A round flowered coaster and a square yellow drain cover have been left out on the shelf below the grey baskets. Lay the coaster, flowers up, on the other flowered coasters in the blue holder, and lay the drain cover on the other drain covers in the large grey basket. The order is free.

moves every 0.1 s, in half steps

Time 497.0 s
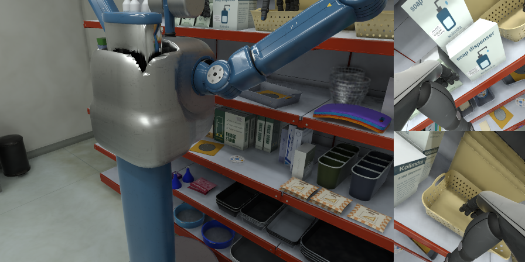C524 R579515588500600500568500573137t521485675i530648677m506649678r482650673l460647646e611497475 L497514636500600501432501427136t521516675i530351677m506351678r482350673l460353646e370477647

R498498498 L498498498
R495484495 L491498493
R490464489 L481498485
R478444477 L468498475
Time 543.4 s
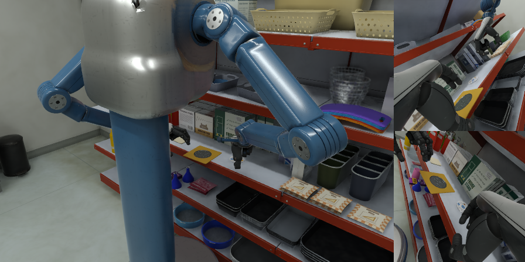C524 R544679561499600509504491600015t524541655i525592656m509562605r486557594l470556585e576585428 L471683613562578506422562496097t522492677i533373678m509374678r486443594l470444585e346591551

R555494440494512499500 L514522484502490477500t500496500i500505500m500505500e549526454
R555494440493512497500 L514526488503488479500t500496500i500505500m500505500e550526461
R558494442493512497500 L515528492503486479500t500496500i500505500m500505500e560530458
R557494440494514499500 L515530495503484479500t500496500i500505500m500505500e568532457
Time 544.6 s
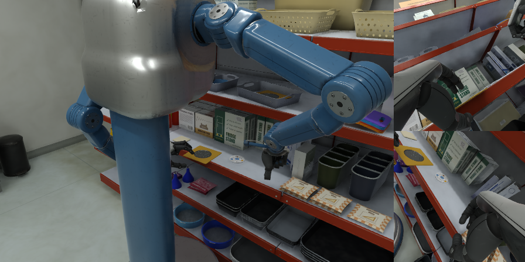C524 R574676531499600501525499597015t524541655i525592656m509562605r486557594l470556585e588549416 L483699611582546534457589483064t522478677i533392678m509392678r486443594l470444585e380610537

R505498495 L537516514502494489500t500496500i500505500m500505500e522530533
R500500498498500498500 L535508515501498494500t500496500i500505500m500505500e515524530
R500500500 L531506513501500496500t500496500i500505500m500505500e512520526
L529504514501500496500t500496500i500505500m500505500e513518520
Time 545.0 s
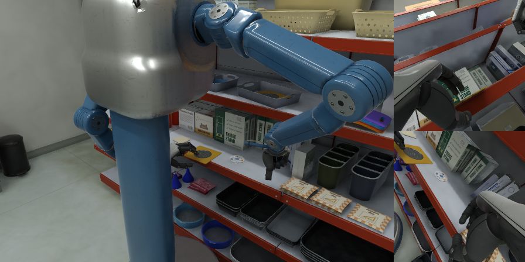C524 R575676531500600500525500597015t524541655i525592656m509562605r486557594l470556585e589548416 L490701614584541536463591484053t522473677i533398678m509399678r486443594l470444585e384615544

L528504512501500496500t500495500i500505500m500505500e519516517
L526502512501500496500t500495500i500505500m500505500e522516513
L524502510502502498500t500495500i500505500m500505500
L515502508502502498500t500495500i500505500m500505500
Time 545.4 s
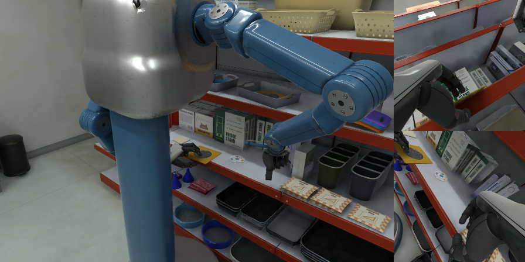C524 R575676531500600500525500597015t524541655i525592656m509562605r486557594l470556585e589548416 L496701617585538536465592485041t522468677i533405678m509405678r486443594l470444585e388618547

Lt499495500i500505500m500505500
L498500500t499495500i500505500m500505500
Lt500495500i500505500m500505500
Lt500495500i500505500m500505500
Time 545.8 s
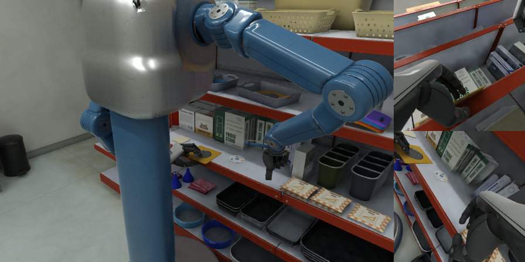C524 R574676531500600500525500597015t524541655i525592656m509562605r486557594l470556585e589548416 L496701617585538536465593485029t521462677i533411678m509411678r486443594l470444585e389619547

Lt500495500i500505500m500505500
Lt500495500i500505500m500505500
Lt500495500i500505500m500505500
Lt500495500i500505500m500505500
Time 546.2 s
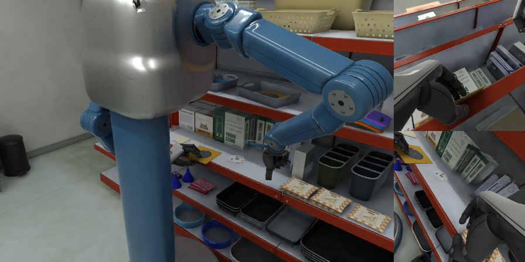C524 R575676531500600500525500597015t524541655i525592656m509562605r486557594l470556585e589548416 L496701617585538536465593485017t521456677i533417678m509418678r486443594l470444585e389619547

Lt500495500i500506500m500505500
Lt500495500i500506500m500505500
Lt500494500i500506500m500506500
Lt500494500i500501500m500500499
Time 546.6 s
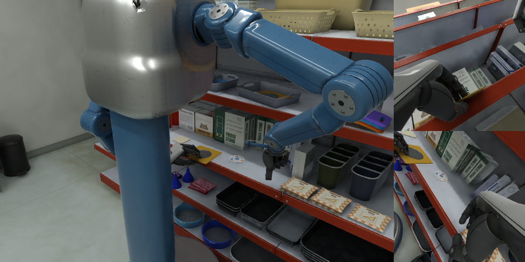C524 R574676531500600500525500597015t524541655i525592656m509562605r486557594l470556585e589548416 L496701617585538536465593485006t522449677i534422679m509422679r486443594l470444585e389619547

Lt500494500i500500499m500499499
Lt500494498i499506498m499505498r500500499l500500499
Lt501485494i498513496m499512496r500500496l500500497
Lt502476490i496518494m499517493l501500496
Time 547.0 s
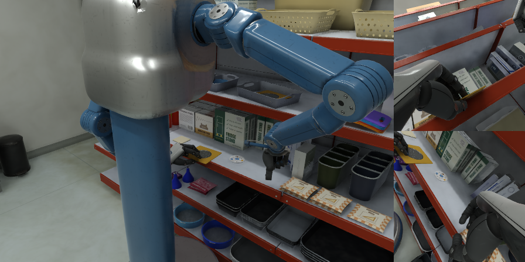C524 R575676531500600500525500597015t524541655i525592656m509562605r486557594l470556585e589548416 L496701617585537536466593486001t522445676i534424679m509423678r486443592l470444583e389619548

R496498503 L498500502t503474489i496518493m499516492r500500496l501499496
L496502503i496516493r500500496l501499496
L496502503r500500496
Lr500499496l501499497
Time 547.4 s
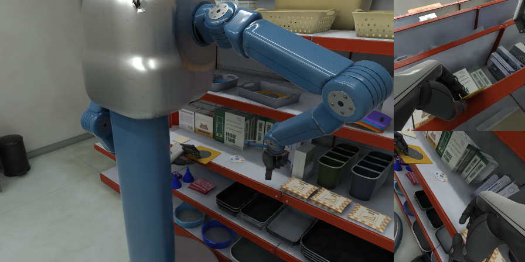C524 R574676531500600500525500597015t524541655i525592656m509562605r486557594l470556585e589549416 L496701617586536536467593486000t522445675i534424678m510424678r486443587l470443578e389619548

Lr500499496l500499497
hold
L498500500r500499496l500499497
L498490500
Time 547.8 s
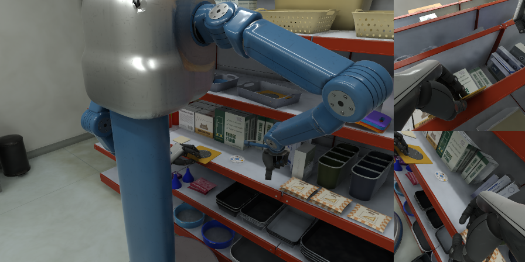C524 R574676531500600500525500597015t524541655i525592656m509562605r486557594l470556585e589549416 L496701617586536536467593486000t522445675i534425678m510424678r486442582l469442575e389619548

L496478499r500499497l500499497
L489464492r499498498l500499498
L479452481e463464461
L471440472e456456454
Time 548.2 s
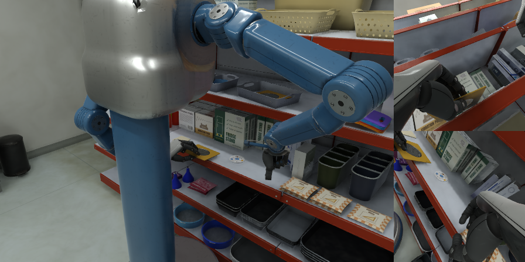C524 R574676531500600500525500597015t524541655i525592656m509562605r486557594l470556585e589548416 L494693615585538536465592485000t522444675i534425678m509425678r486440580l469441573e385615543

L466436467r500498499e454450453
L466436467e458450454
L469442471e465454461
L476454478e475464470
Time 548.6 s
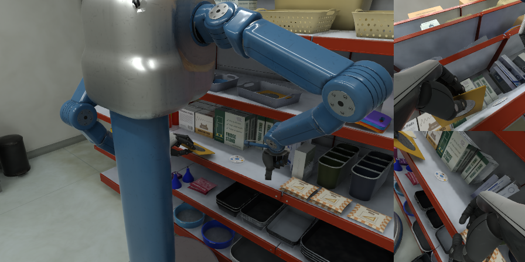C524 R574676531500600500525500597015t524541655i525592656m509562605r486557594l470556585e589548416 L488681608585539536464592485000t522443675i534425678m509426677r486439579l469441572e376605534

L483468484e485476480
L491484493e494490491
Le500498498
hold
